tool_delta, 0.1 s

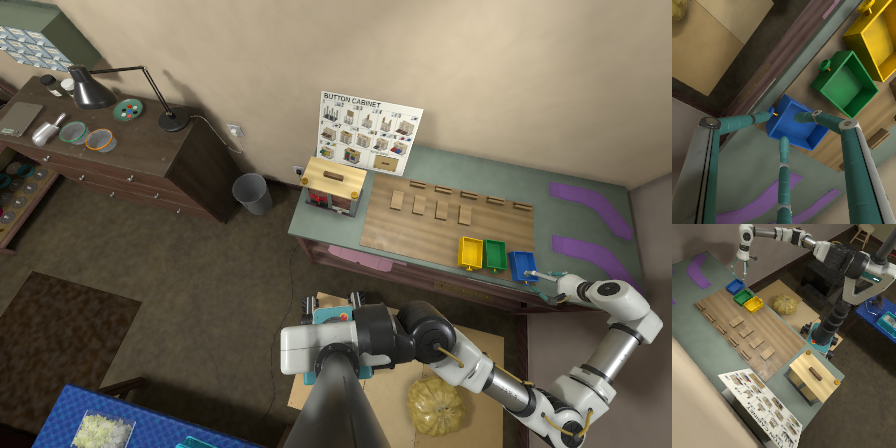R 740 960 140, 2 95 31, 4 -31 95, 41, tips 0 -31 200, 21 12 200, -22 13 199. Base. Camera 1032, -1 93 36, 100 1 0

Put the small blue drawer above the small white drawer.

R497496505500499502499i500500500m500500500 B500500500
